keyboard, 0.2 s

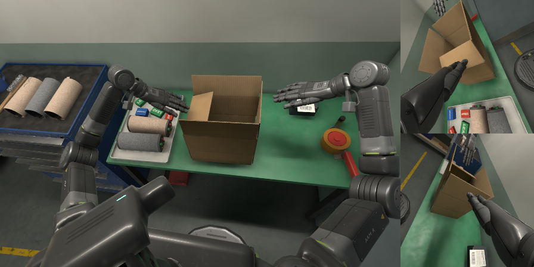R 281 641 468, -3 100 2, -88 -4 48, 28, tips 56 104 74, 27 143 97, 4 151 105, -18 145 98, -40 123 85. L -236 678 525, -14 99 -2, -98 -14 -13, 30, tips 56 -104 75, 27 -143 97, 4 -153 103, -17 -142 101, -40 -123 85. Base. Camera 945, -10 84 53, 99 12 0

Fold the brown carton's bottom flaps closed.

L> d1 f3 x1
